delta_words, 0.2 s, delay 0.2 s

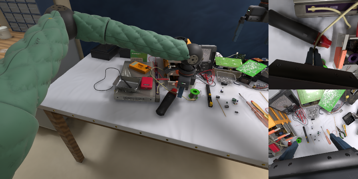R 495 206 577, 0 100 0, 96 0 -29, 110. L 225 446 501, 0 100 0, 36 0 93, 5. Camera 1232, 0 64 77, 100 0 0

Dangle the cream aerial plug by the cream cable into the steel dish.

R right 0 tipaway 0 L left 1 up 7 close 4
